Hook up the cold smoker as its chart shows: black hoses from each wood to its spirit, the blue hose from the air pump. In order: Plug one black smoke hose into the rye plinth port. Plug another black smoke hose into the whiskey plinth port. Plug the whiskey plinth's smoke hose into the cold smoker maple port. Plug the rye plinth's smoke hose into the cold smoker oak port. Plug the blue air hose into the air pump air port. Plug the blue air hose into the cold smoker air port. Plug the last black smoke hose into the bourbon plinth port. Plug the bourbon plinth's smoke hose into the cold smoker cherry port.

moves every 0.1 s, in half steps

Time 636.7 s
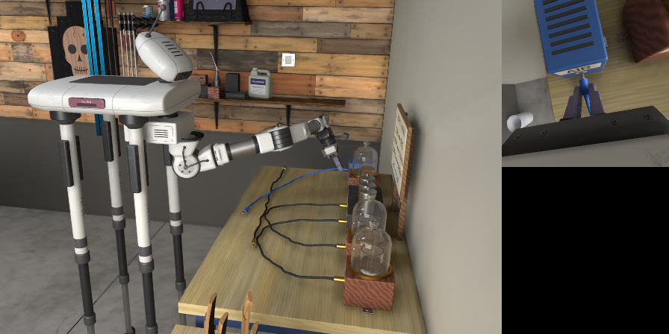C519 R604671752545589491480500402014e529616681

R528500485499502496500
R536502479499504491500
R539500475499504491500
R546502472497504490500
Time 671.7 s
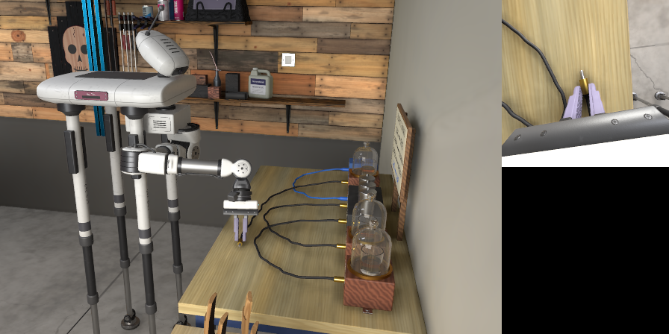C519 R493678592497593463400500508018e404620623

R500500500
hold
R500504500
R500508500500500500480
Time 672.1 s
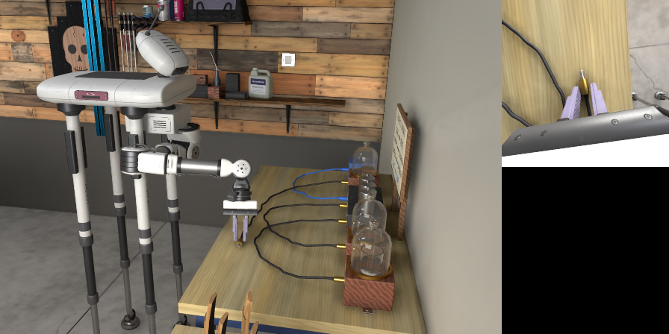C519 R493679592497593463400500508020e404620623

R500508500
hold
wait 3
R501490502
R504470502501498502500
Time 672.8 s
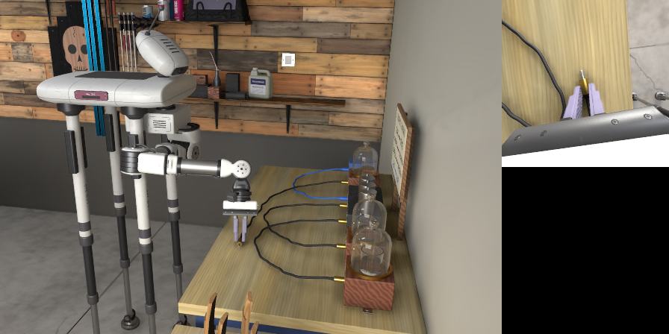C519 R493679592497593463400500508013e404620623

R519442509500492500500
R536428519500484500500
R554438530500472500500
R566460537500464500500
